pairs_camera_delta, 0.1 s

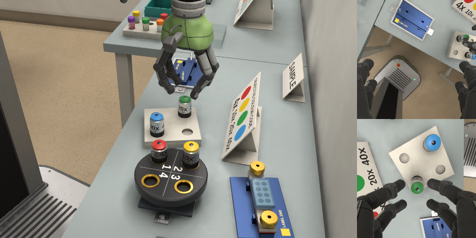R 14 -67 745, -2 81 59, -93 -23 29, 33, tips 18 -24 147, 18 25 146, -18 24 146, -18 -24 146. L -113 -285 818, 17 85 50, 25 45 -86, 126, tips 18 74 147, 18 -74 147, -18 -74 147, -18 74 147. Camera 481, 2 -80 -60

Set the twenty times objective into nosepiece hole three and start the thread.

R: position x=+0 y=+1 z=+5 rotation rx=+0.1 ry=-5.3 rz=-3.8 grip=-1 thumb thumb_x=+0 thumb_y=-1 thumb_z=+0 index index_x=+0 index_y=+0 index_z=+0 middle middle_x=+0 middle_y=+0 middle_z=+0 ring ring_x=+0 ring_y=+0 ring_z=+0 | L: position x=+0 y=+0 z=+0 rotation rx=+0.0 ry=+0.0 rz=-0.1
